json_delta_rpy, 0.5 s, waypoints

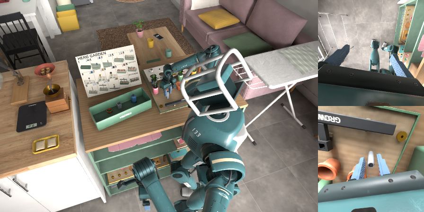R 182 -532 59, 0 1 -100, 79 61 0, 32. L 340 250 295, 0 0 -100, 0 -100 0, 110. Base. Camera 300 579 1174, -3 -66 -75, -100 7 -2

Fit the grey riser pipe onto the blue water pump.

{"right": {"position": {"x": 0.0, "y": 0.0, "z": -1.2}, "rotation": {"roll": 0.0, "pitch": -0.1, "yaw": 0.0}, "grip": 0.00}, "left": {"position": {"x": -0.3, "y": 0.1, "z": 0.2}}, "base": {"forward": 0.1, "left": 0.0, "turn_left": 0.0}}
